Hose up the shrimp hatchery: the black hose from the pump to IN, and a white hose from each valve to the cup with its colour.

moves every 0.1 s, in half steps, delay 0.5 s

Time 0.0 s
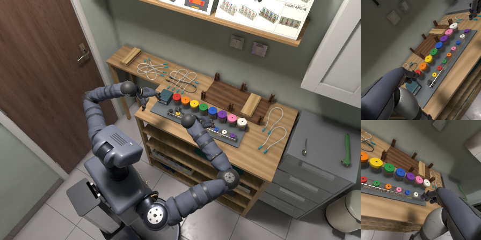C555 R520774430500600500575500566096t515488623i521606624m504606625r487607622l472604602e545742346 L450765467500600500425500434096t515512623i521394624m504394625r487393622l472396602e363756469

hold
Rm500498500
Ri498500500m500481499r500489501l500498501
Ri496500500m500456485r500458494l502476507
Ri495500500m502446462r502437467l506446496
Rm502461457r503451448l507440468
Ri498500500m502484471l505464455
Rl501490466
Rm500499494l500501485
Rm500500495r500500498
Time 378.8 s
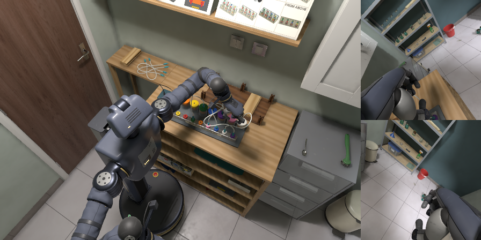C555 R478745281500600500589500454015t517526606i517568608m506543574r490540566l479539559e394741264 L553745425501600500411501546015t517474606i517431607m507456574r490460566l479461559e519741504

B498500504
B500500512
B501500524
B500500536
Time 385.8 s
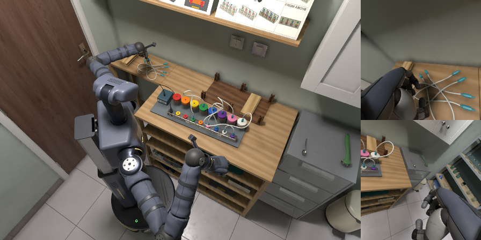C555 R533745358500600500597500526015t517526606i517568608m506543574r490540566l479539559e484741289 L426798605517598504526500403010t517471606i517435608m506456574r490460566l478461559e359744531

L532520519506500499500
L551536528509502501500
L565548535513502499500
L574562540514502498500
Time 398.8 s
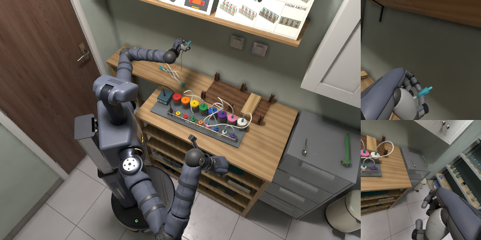C555 R532745357500600500597500526015t517526606i517568608m506543574r490540566l479539559e485741289 L501739565576546546541520411002t519466606i518443608m507455563r490457555l478458550e404744550

L468456461500520500500t502487494i501513492
L474448470500522500500t502489495i502511493
L481440482500522500500t501493497i500508495m500500499r499499500
L486434493500522500500
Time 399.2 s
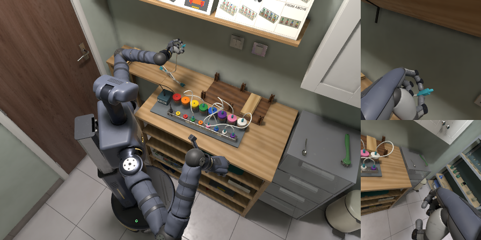C555 R532745357500600500597500526015t517526606i517568608m506543574r490540566l479539559e485741289 L493733552582546535528521406001t517465606i519443608m507455563r490457555l478458550e396744549

L492432501500520500500
L495430504500516500500t502493496
L500430504500514500500t502492496i500509494m500500501
L500430504500514500500t502490495i501510493
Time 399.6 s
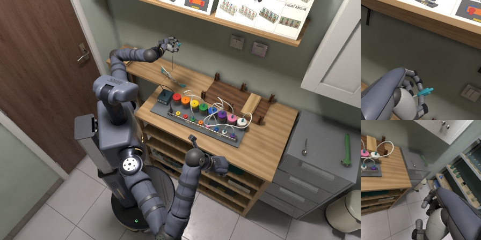C555 R532745357500600500597500526015t517526606i517568608m506543574r490540566l479539559e485741289 L488723547586546523515521403001t517466607i524444608m507455562r490457555l478458550e390745547

L502430504500512500500t502488493i502512492
L500430504500512500500t501486492i502513491
L502432504500512500500t501484491i502515490
L502434504502510499500t501482490i503516489e531474502
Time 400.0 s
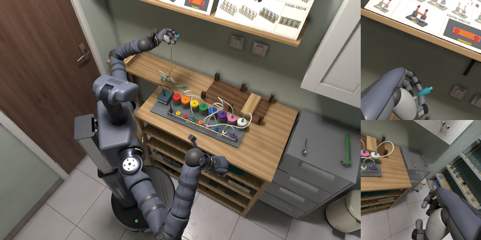C555 R533745358500600500597500526015t517526606i517568608m506543574r490540566l479539559e485741289 L487707547588546511501521402002t519466606i519443608m507455562r489456555l478458550e392743548

L502442504502508499500
L500452504499506498500
L501474502t501485492i502515490
Lt501489495i501511493m500500499
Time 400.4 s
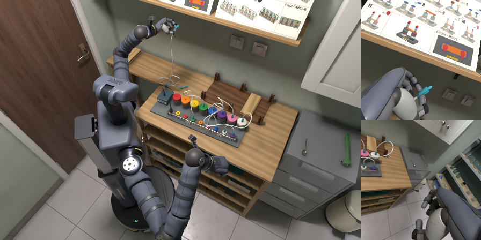C555 R533745358500600500597500526015t517526606i517568608m506543574r490540566l479539559e485742289 L487692547588547503492520402001t519466606i520443608m507455563r489456555l478458550e400739549

Lt501493496i501508495
hold
Lt500493496
Lm500500501
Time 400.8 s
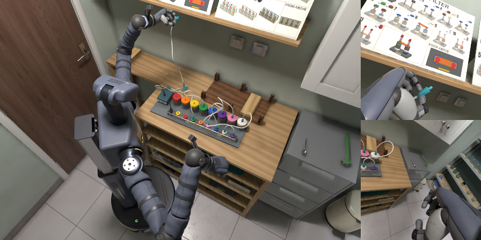C555 R533745357500600500597500526015t517526606i517568608m506543574r490540566l479539559e485742289 L488684548589546499489520403001t519466606i519443608m507455563r489456555l478458550e405734549

hold
hold
hold
hold
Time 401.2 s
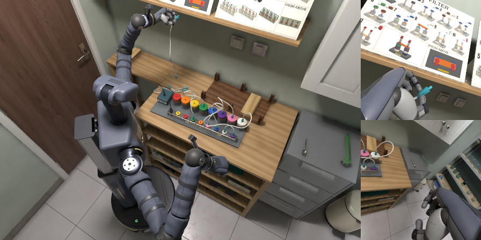C555 R533745357500600500597500526015t517526606i517568608m506543574r490540566l479539559e485742289 L487684548589546500489520403002t519466606i519443608m507455562r489456555l478458550e405734549

hold
hold
hold
hold
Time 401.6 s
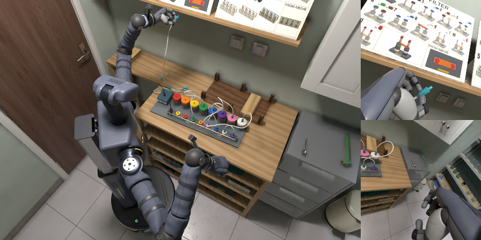C555 R533745358500600500597500526015t517526606i517568608m506543574r490540566l479539559e485742289 L488684548589546500489520403002t519466606i519443608m507455563r489456555l478458550e405734549

hold
hold
hold
hold
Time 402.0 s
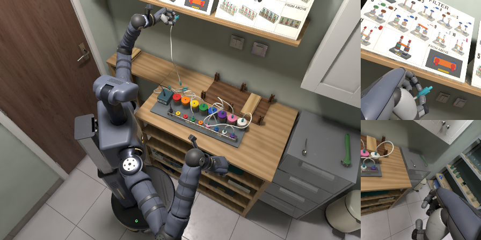C555 R533745357500600500597500526015t517526606i517568608m506543574r490540566l479539559e485742289 L488684548589546500489520403002t519466606i519443608m507455563r489456555l478458550e405734549

hold
hold
hold
hold
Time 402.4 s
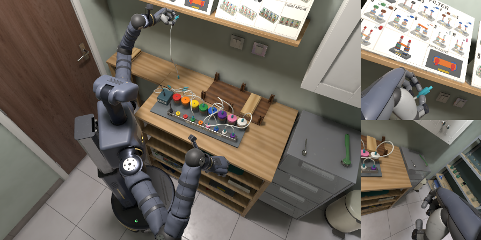C555 R533745357500600500597500526015t517526606i517568608m506543574r490540566l479539559e485742289 L488684548589546500489520403002t519466606i519443608m507455563r489456555l478458550e405734549

hold
hold
hold
hold
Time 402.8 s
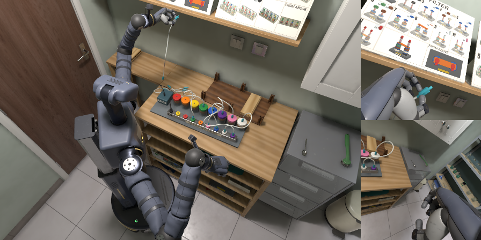C555 R533745357500600500597500526015t517526606i517568608m506543574r490540566l479539559e485742289 L488684548589546500489520403002t519466606i519443608m507455563r489456555l478458550e405734549

hold
hold
hold
hold
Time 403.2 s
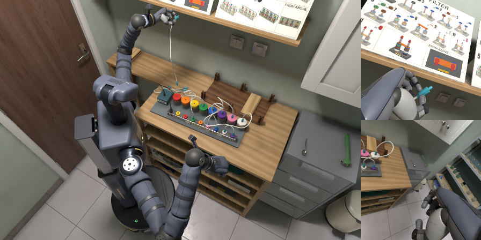C555 R533745357500600500597500526015t517526606i517568608m506543574r490540566l479539559e485742289 L488684548589546500489520403002t519466606i519443608m507455563r489456555l478458550e405734549

hold
hold
hold
hold
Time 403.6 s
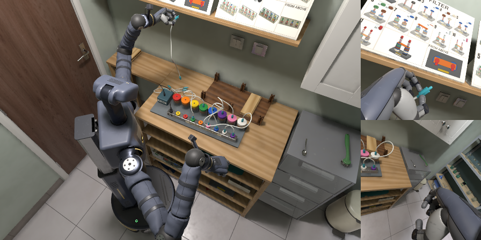C555 R533745357500600500597500526015t517526606i517568608m506543574r490540566l479539559e485742289 L488684548589546500489520403002t519466606i519443608m507455563r489456555l478458550e405734549

hold
hold
hold
hold
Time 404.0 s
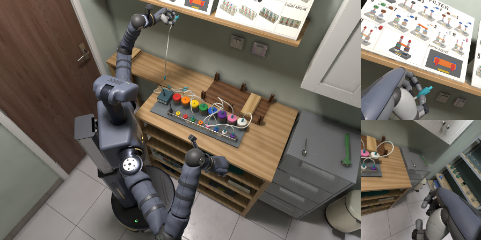C555 R533745357500600500597500526015t517526606i517568608m506543574r490540566l479539559e485742289 L488684548589546500489520403002t519466606i519443608m507455563r489456555l478458550e405734549

hold
hold
hold
hold
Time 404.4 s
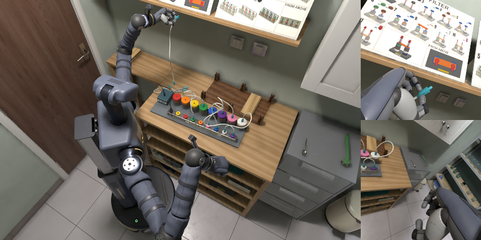C555 R533745357500600500597500526015t517526606i517568608m506543574r490540566l479539559e485742289 L488684548589546500489520403002t519466606i519443608m507455563r489456555l478458550e405734549

hold
hold
hold
hold
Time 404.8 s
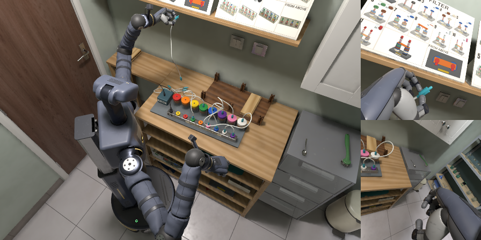C555 R533745357500600500597500526015t517526606i517568608m506543574r490540566l479539559e485742289 L488684548589546500489520403002t519466606i519443608m507455563r489456555l478458550e405734549

hold
hold
hold
hold
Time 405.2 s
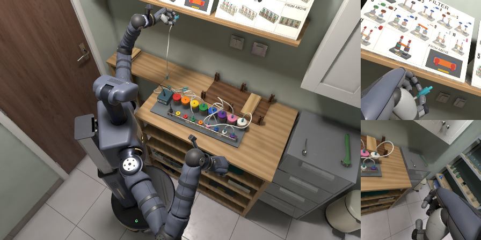C555 R533745357500600500597500526015t517526606i517568608m506543574r490540566l479539559e485742289 L488684548589546500489520403002t519466606i519443608m507455563r489456555l478458550e405734549

hold
hold
hold
hold
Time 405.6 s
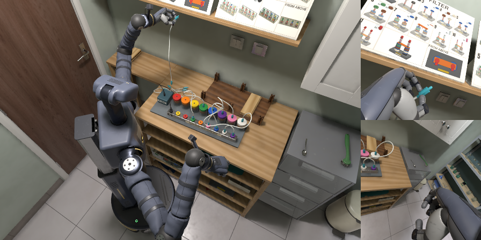C555 R533745357500600500597500526015t517526606i517568608m506543574r490540566l479539559e485742289 L488684548589546500489520403002t519466606i519443608m507455563r489456555l478458550e405734549

hold
hold
hold
hold
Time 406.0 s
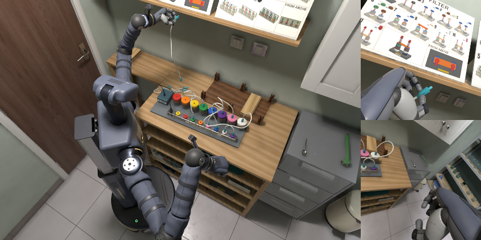C555 R533745357500600500597500526015t517526606i517568608m506543574r490540566l479539559e485742289 L488684548589546500489520403002t519466606i519443608m507455563r489456555l478458550e405734549

hold
hold
hold
hold
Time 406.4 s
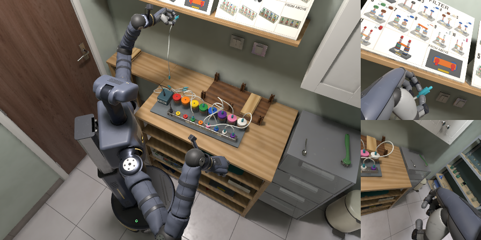C555 R533745357500600500597500526015t517526606i517568608m506543574r490540566l479539559e485742289 L488684548589546500489520403002t519466606i519443608m507455563r489456555l478458550e405734549

hold
hold
hold
hold
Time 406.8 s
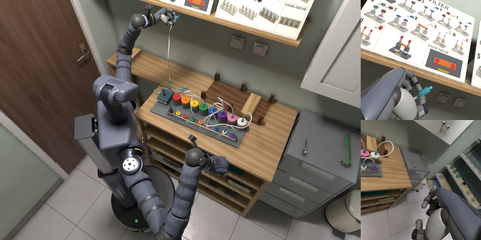C555 R533745357500600500597500526015t517526606i517568608m506543574r490540566l479539559e485742289 L488684548589546500489520403002t519466606i519443608m507455563r489456555l478458550e405734549

hold
hold
hold
hold
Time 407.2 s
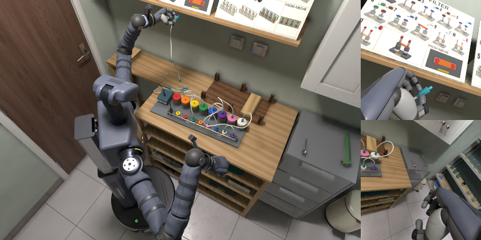C555 R533745357500600500597500526015t517526606i517568608m506543574r490540566l479539559e485742289 L488684548589546500489520403002t519466606i519443608m507455563r489456555l478458550e405734549

hold
hold
hold
hold
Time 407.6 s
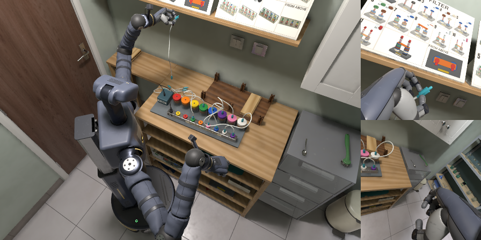C555 R533745357500600500597500526015t517526606i517568608m506543574r490540566l479539559e485742289 L488684548589546500489520403002t519466606i519443608m507455563r489456555l478458550e405734549

hold
hold
hold
hold
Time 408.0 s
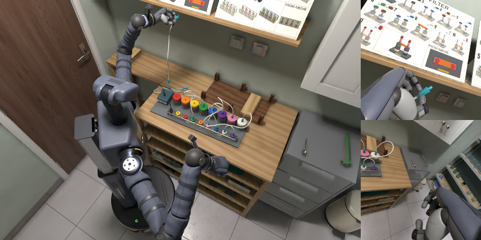C555 R533745357500600500597500526015t517526606i517568608m506543574r490540566l479539559e485742289 L488684548589546500489520403002t519466606i519443608m507455563r489456555l478458550e405734549

hold
Lt499492497
hold
hold
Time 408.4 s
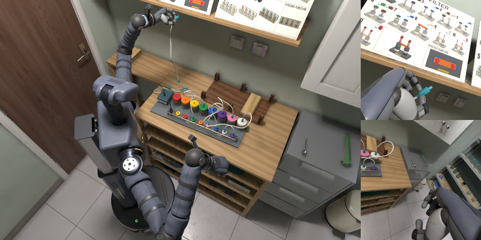C555 R533745357500600500597500526015t517526606i517568608m506543574r490540566l479539559e485742289 L488684548589546500489520403002t519466606i519443608m507455563r489456555l478458550e405734549

hold
hold
hold
hold
